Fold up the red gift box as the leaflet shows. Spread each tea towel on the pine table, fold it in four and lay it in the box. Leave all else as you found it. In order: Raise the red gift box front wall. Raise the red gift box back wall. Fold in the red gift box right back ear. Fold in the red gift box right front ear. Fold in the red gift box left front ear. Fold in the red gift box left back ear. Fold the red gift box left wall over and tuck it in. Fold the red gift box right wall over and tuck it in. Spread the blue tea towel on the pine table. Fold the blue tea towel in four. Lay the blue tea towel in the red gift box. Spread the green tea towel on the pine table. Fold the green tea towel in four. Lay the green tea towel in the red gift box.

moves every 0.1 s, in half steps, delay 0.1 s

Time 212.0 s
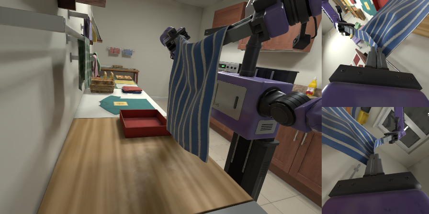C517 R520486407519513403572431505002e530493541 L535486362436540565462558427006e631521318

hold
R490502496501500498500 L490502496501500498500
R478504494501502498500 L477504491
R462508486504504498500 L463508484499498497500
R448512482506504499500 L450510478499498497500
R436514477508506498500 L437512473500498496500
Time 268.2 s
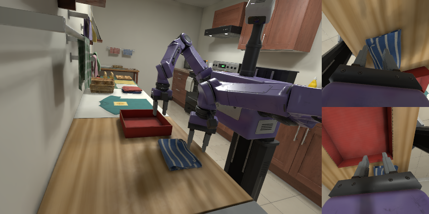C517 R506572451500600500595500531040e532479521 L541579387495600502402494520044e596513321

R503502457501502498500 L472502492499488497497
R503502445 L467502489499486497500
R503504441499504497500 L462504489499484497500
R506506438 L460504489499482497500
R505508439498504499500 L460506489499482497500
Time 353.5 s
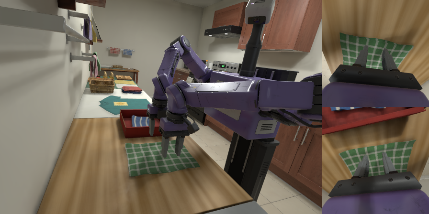C517 R505583417500600500595500531041e526486487 L518583379499600500405500469041e582511328

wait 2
R500508500500500500503 L500508500
R500518500 L497518501
R497528501 L496530500
R497534501 L493536500500500500503
R496538500 L493540500
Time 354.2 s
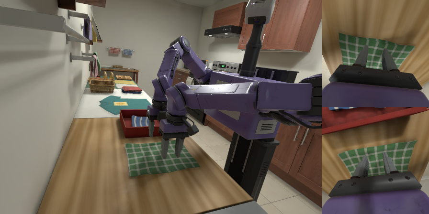C517 R504586417500600500595500531044e525488486 L517586379500600500405500469041e581512328

R497540501 L493542500
R498540499 L494542501
R498540499 L493540500
R498536499e489520491 L494536501e490522501
R497530501e490518494 L496530500500500500500
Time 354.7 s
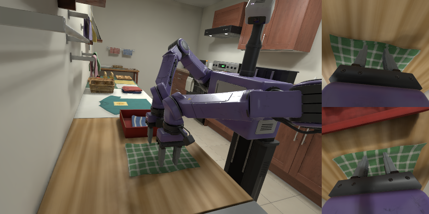C517 R504594417500600500595500531044e523492483 L516594379500600500405500469044e578515329

R499520502e492512498
hold
L500504500
hold
hold
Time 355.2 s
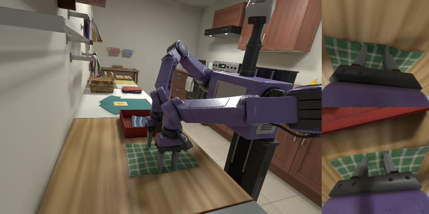C517 R504597417500600500595500531044e522493483 L516597379500600500405500469044e578517329

R500502500500500500495 L500504500500500500494
hold
hold
hold
R500504500500500500495 L500504500500500500495
hold
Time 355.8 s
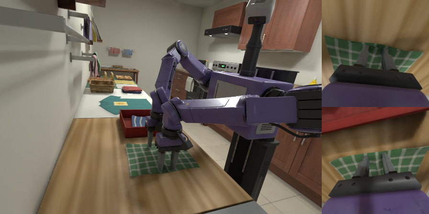C517 R504597417500600499595500531034e522493483 L516597379500600500405500469034e578517329

R500504500501500498495 L500504500500500500495
hold
hold
hold
R500504500502500501495 L500504500500500500495
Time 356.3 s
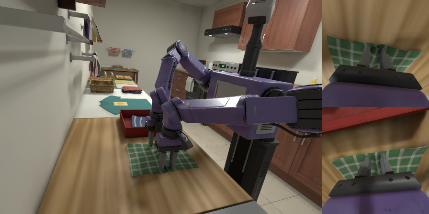C517 R504597417500600500595500531029e522493483 L516597380500600500405499469029e578517329

hold
hold
hold
R499504502500500500494 L498504499501500498495
hold
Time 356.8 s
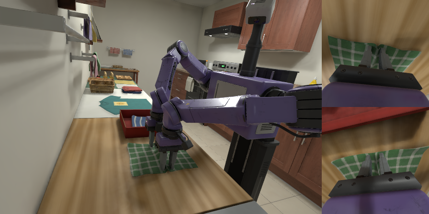C517 R504597417500600500595500531019e523493482 L516597380499600500405499469020e578517329

hold
hold
hold
R500504500501498498495 L500504500500500500494
hold
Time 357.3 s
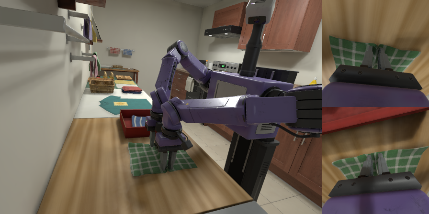C517 R504597417500600500595500531015e523493483 L516597380500600500405500469014e578517329

hold
R500504500500500500500
hold
R499504502500500500495 L499504497500500500496
hold
hold
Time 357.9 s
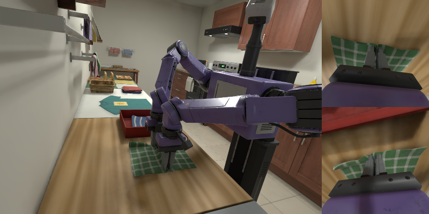C517 R504597417500600500595500531010e522493483 L516597380500600500405500469011e578517329

hold
R500504500500500500497 L498504499500500500496
hold
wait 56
R499494502 L501496498
R499484502 L501484498
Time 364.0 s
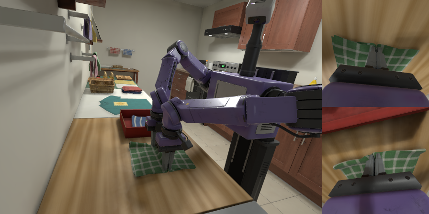C517 R504597417500600499595500531007e522493483 L515597380500600500405500469005e578517329

R499468502500502500500 L500470500
R500456500 L500454500500502500500
R502444501 L502442501
R500436500500502500500 L502434501e512476500
R500432500 L500430500498504499500
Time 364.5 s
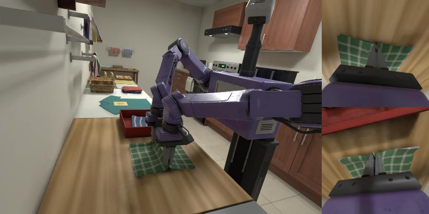C517 R504589417500600499595500530007e525488486 L516589379500600501405500470005e580512329

R500428500501504498500 L500430500
R501428503 L502428501
R502428504 L503428502
R503426502e515478521 L503426502
R503428502e515478521 L503426502
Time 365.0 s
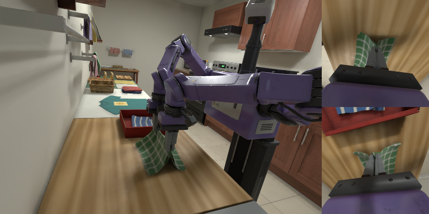C517 R504575418500600499596500529007e528482490 L516574380500600500404500471005e582506330

R502428504e515480521 L504428505
R503432507 L505430508
R505432515 L505432515e505474510
R506436520 L505436519
R506454518 L504454517
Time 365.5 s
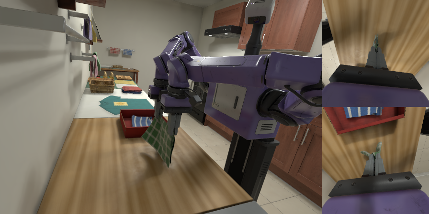C517 R505560419500600499596500529007e532478495 L517560381500600500404500471005e584500332

R503474511
hold
hold
R500500500502500501500
hold
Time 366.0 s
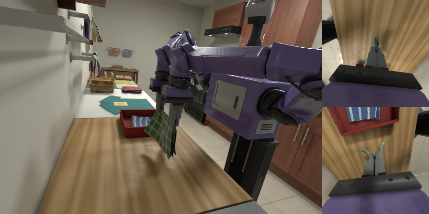C517 R505556421501600500596500529007e533477496 L517555383500600500404500471005e584498333

hold
hold
hold
hold
hold
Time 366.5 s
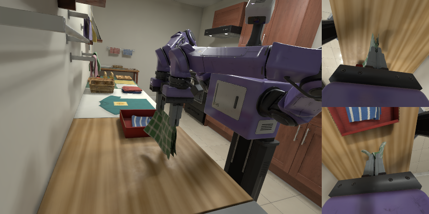C517 R505556421500600500596500529007e533477496 L517555383500600500404500471005e584498333

hold
hold
hold
hold
hold
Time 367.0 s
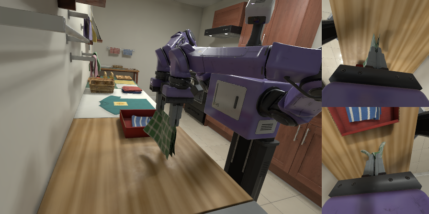C517 R505556421500600500596500529007e533477496 L517555383500600500404500471005e584498333

hold
hold
hold
hold
hold
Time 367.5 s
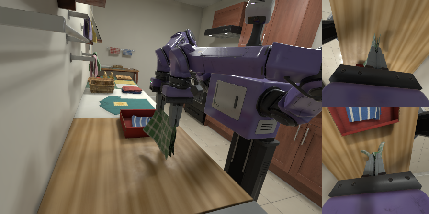C517 R505556421500600500596500529007e533477496 L517555383500600500404500471005e584498333

hold
R496492507499500502500 L499492506499500502500
R494484513 L494482513
R488472523500500504500 L490470524500500504500
R486464531499500506500 L486462531499500506500
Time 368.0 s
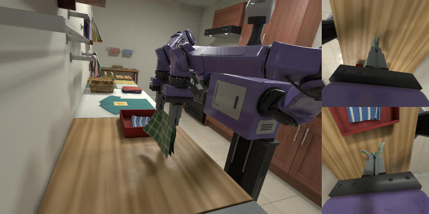C517 R504554422499600500596501529007e534476498 L516554384499600500404499471005e583497334

R480458540499500506500 L480458540498500508500
R479456546498500508500 L477458545498500508500
R473464551498500508500 L475464553498500508500e474480535
R471472555499500509500 L471472555496500510500
R469480558498498511500 L470480557496500510500
